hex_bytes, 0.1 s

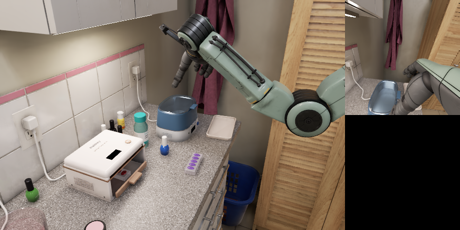R 52 286 879, -29 87 39, 63 -13 77, 115, tips 19 -13 148, 27 125 149, 5 126 150, -16 126 145. Camera 552, 0 44 90, 100 1 0

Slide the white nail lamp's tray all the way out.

8027FC8098017F7803000800800800800800800800800800800800800
